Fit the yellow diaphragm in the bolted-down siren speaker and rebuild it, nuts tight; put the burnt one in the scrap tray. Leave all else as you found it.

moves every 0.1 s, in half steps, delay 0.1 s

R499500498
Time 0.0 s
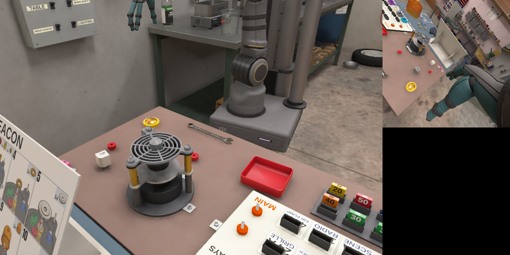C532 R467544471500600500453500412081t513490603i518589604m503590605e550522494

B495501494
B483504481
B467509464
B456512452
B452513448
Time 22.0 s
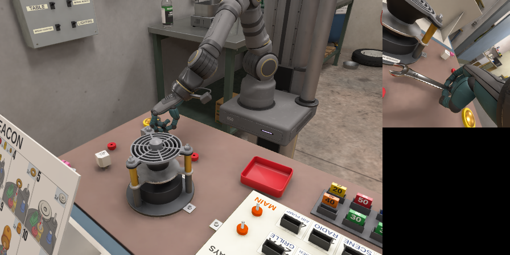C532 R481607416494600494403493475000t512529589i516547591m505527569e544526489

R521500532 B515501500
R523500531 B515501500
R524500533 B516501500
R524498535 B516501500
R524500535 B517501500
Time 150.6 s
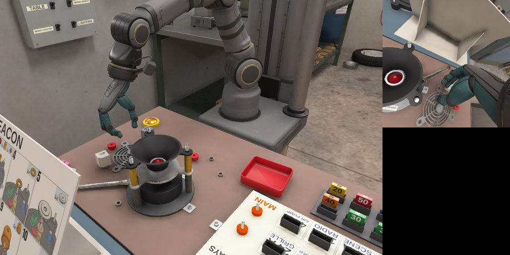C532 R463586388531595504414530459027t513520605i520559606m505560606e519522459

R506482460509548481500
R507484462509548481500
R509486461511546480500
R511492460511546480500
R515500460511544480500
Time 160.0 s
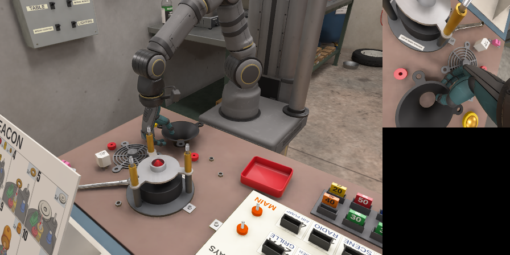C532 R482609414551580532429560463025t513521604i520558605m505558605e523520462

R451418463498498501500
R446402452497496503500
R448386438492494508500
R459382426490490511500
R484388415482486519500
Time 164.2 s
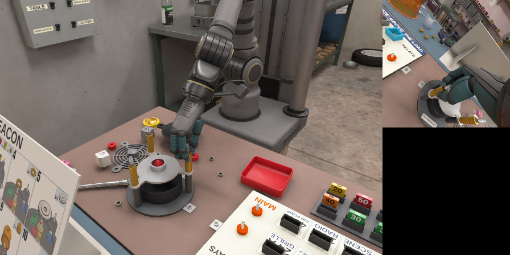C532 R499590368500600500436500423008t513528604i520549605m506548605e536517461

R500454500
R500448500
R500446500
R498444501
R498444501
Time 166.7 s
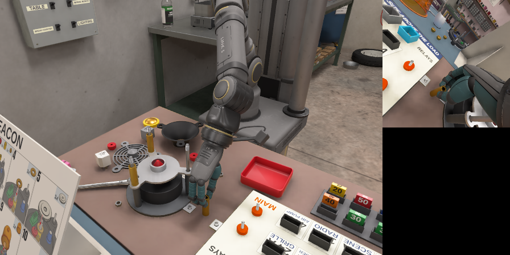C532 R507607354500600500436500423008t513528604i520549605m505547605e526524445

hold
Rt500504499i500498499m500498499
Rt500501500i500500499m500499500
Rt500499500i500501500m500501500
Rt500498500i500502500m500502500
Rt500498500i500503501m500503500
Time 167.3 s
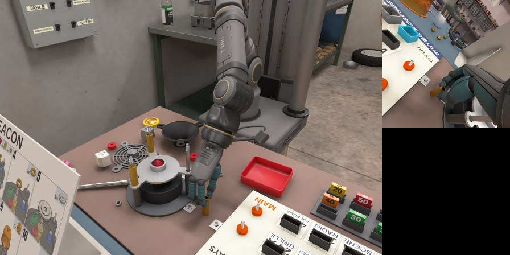C532 R507607354500600500436500423010t513526604i520550605m505547606e526524445

Rt500497500i500503500m500503500
Rt500494500i500507500m500510500
Rt500495500
hold
hold
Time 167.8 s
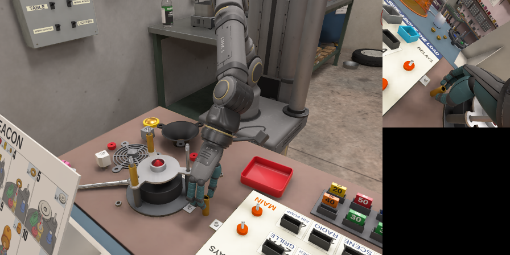C532 R507608354500600500436500423023t513521604i520556605m505556605e526524445

hold
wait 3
R498480501
R498460501
R490430502
R477412503
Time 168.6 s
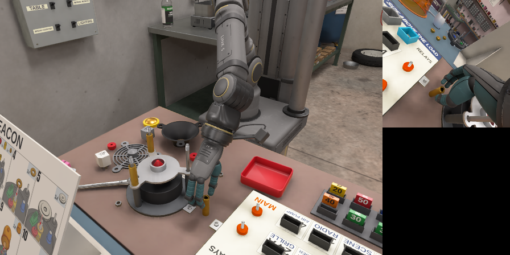C532 R507605354500600500436500423026t513520604i520558605m505559605e526524446

R449402507
R420404512
R393412515
R378420517
R370432518
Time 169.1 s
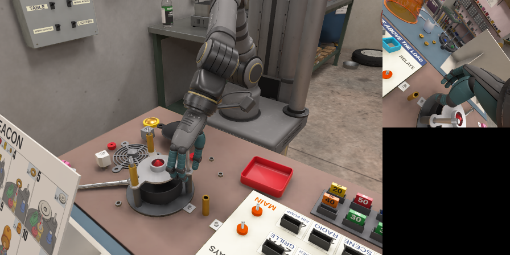C532 R497588355500600500436500423026t513520604i520558605m505559605e526522452

R373446519e450516505
R391480516
R416516513
R449540507
R473550503
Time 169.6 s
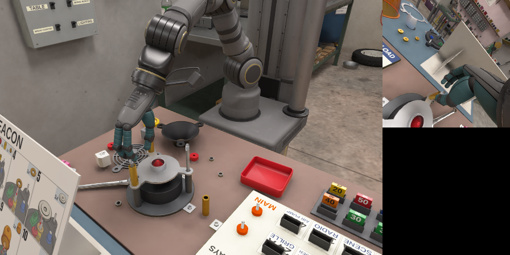C532 R475580358501600500436501423026t513520604i520558605m505559605e518524452

R488550503
R496544502
R498532501
hold
hold
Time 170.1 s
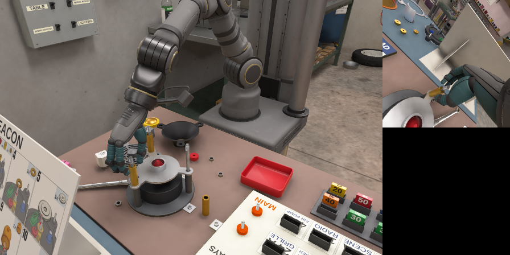C532 R471589358500600500436500423026t513520604i520558605m505559605e515526451

hold
hold
hold
Rt500505500i500495500m500494500
hold
Rt500505500
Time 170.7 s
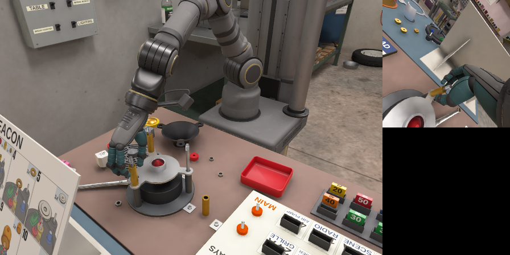C532 R471590358500600500436500423022t513522604i520556605m505556606e515526451

Rt500504500i500495500m500494500
Rt500504500i500495500m500494500
Rt500504500i500495500m500494500
Rt499504500i500495500m500494499
Rt499501500i500498500m500498499
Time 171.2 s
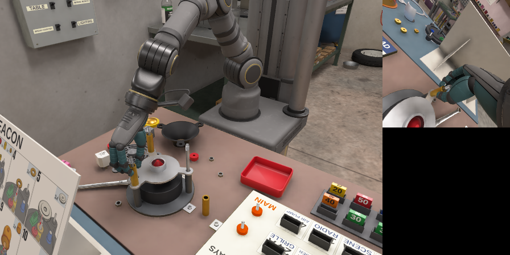C532 R471590358500600500436500423010t513526605i520550606m506549606e515526451

Rt500505498i499498499m500497498
Rt501510497i499497499m499496498
Rt501513496i499496498m499495497
Rt501511496i499495498
Rt501511497i499494498m500494498
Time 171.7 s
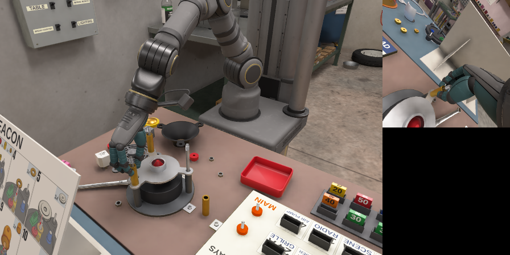C532 R471590358500600500436500423008t513528604i520549605m505548605e515526451

hold
hold
R498484501
R498470501
R500456500
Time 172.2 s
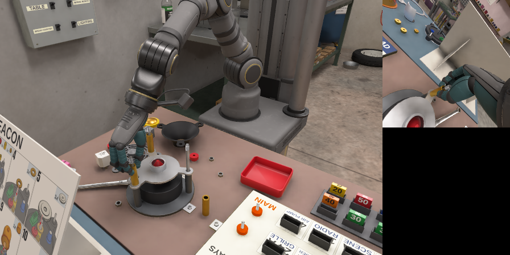C532 R471589358500600500436500423007t514529604i521549605m505547606e515526451

R500450500
R500446500
R498444501
R498446501
R499446503
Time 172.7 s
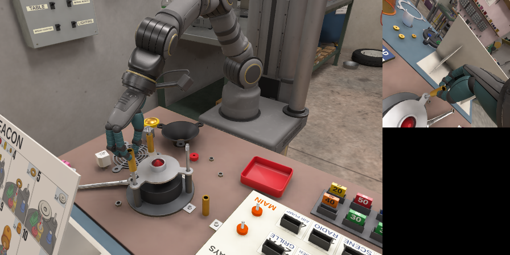C532 R471579358500600500436500423007t514529604i521549605m505547606e516525452

R500446500
R502448499t499510497i498494498
R507454490
R515466480
R535490456
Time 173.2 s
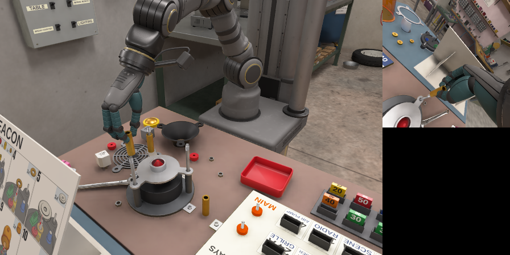C532 R472569358500600500436500423007t514528604i520549605m505547606e517525452

R554516434
R564548421
R564574421
R554600434
R542618451e493528459
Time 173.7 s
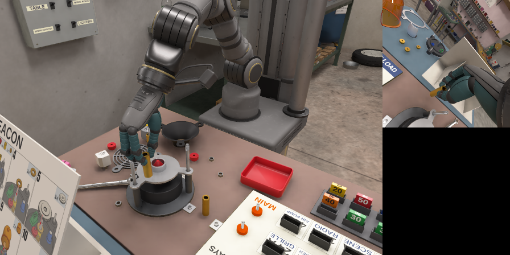C532 R482576345500600500436500423007t514528604i520549605m505547606e517528444

R527630468
R518632481
R510616489
R505594496t498510497m500495498
R502566499
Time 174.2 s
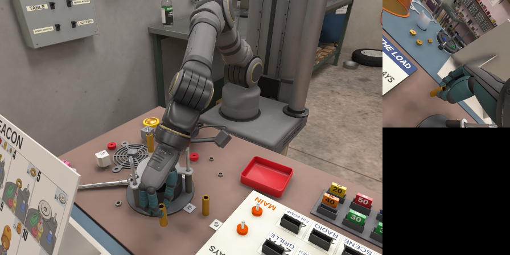C532 R487600339500600500436500423007t514528604i520549605m505547606e516534436

R499544503
R501524502
hold
hold
hold
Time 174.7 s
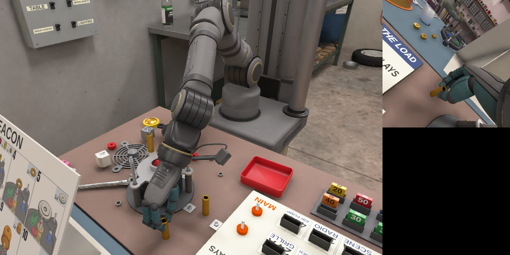C532 R487607339500600500436500423007t513528604i520549605m506547606e516535434

R498500501t499508498i499496499m500496498
Rt500503499i500499499m500499499
Rt500499500i500501500m500501500
Rt500499500i500501500
Rt500498500i500502500m500502500
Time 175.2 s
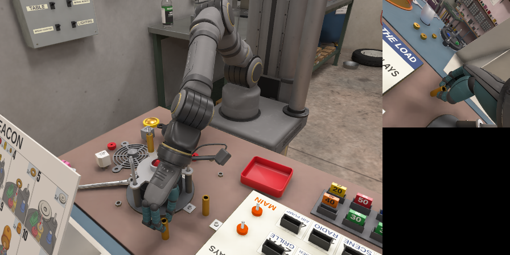C532 R487608339500600500436500423010t513527605i520550605m506548606e516536434

Rt500498500i500503500m500503500
Rt500495500i500506500m500508500
Rt500493500i500508500m500510500
Rt500495500
hold
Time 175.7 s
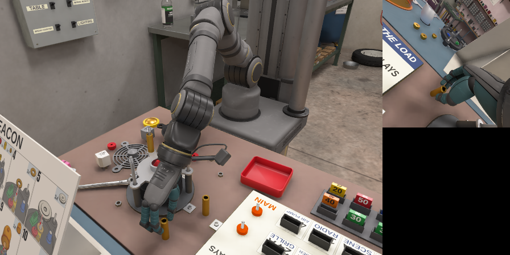C532 R487608339500600500436500423023t513521605i520557605m506557606e516536434

hold
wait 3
R498480501
R499456503
R498426505
R496402515
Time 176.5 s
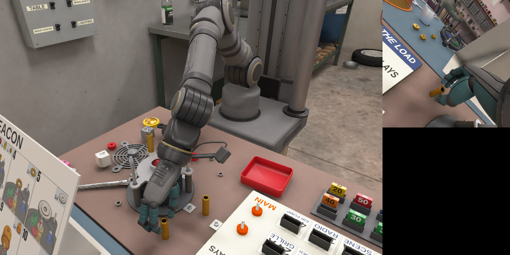C532 R487605339500600500436500423027t513520605i520559605m506559606e516535435

R491386535
R487380560
R481394590
R474414614
R470440634
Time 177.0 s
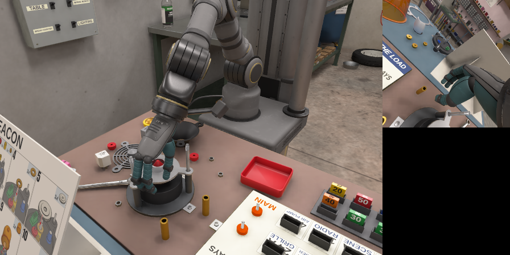C532 R486585347500600500436500423027t513520605i520559605m506559606e519527444

R469458643
R467474648
R466488646
R471516627
R476544603
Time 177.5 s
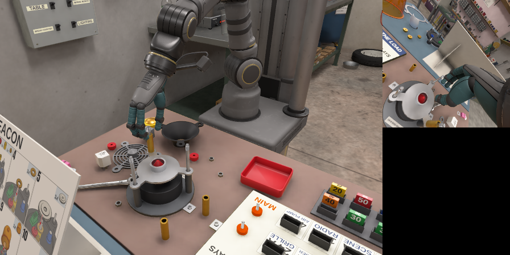C532 R480576373500600500436500423027t513520605i520559605m506559606e533517463

R484560566
R489560535
R494554516
R498548505
R499534503
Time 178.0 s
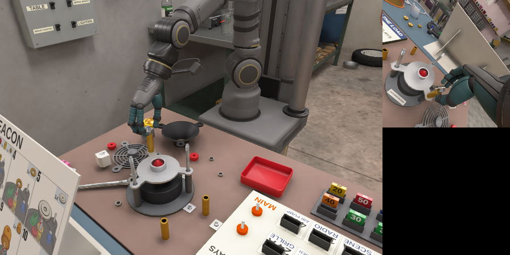C532 R476585387500600500436500423027t513520605i520559605m506559606e539516466

R500520500
hold
hold
hold
hold
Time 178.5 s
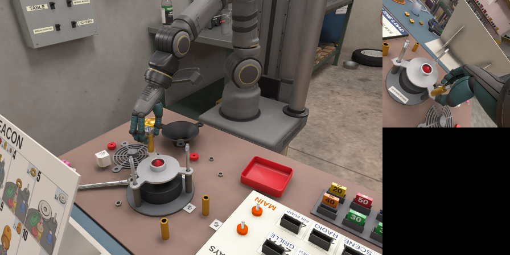C532 R477590387500600500436500423027t513520605i520559605m506559606e538516466

Rt500507500i500495500m500494500
hold
Rt500507500i500495500m500494500
Rt500506500i500494500m500493500
Rt500505500i500494500m500494500
Rt500505500i500494500m500493500
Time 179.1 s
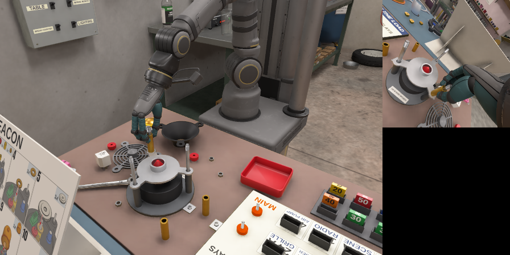C532 R477590387500600500436500423012t513527605i520552606m506552606e538516466

Rt500500499i500494500m500499499
Rt500506498i499498499m500497498
Rt501510496i499497498m499496497
Rt501513496m499494497
Rt501510497m499495498
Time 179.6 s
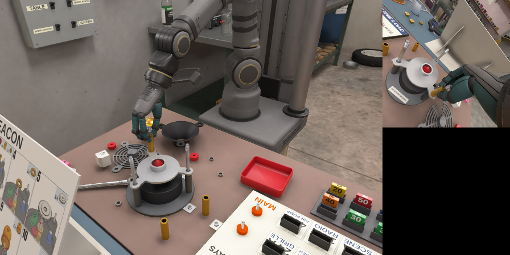C532 R477590387500600500436500423008t513528604i520550605m505549606e538516466

Ri499496499
Rt500508498
hold
hold
Rt500509497
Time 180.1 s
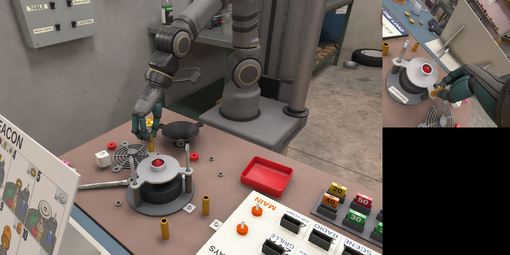C532 R477590387500600500436500423007t513530604i520550605m505549605e538516466

Ri499495498
R498492501
R498476501t499509497m500495498
R498462501
R498452501t499510497
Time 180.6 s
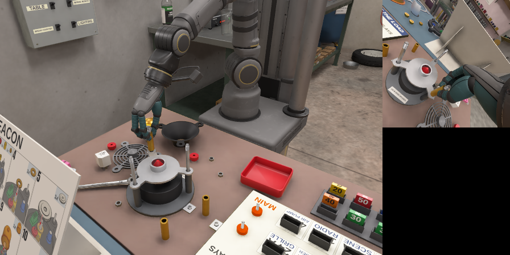C532 R476588387500600500436500423007t513530604i520549605m505549605e538516466

R498448501
R497446499m500494498
R499446498
R499446498t500511496
R500444500m500494497
